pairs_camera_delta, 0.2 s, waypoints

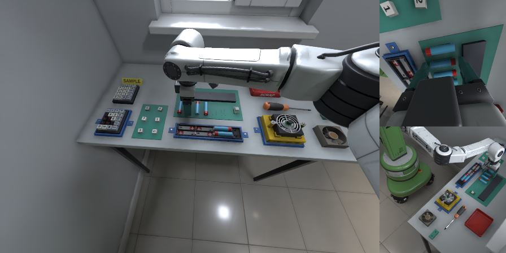R -5 -89 529, 0 52 85, 7 -85 52, 75. Base. Camera 431, 0 -52 -85

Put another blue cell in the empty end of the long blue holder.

position x=+0 y=-1 z=+0 grip=-18 | base forward=+0 left=+0 turn_left=+0.0
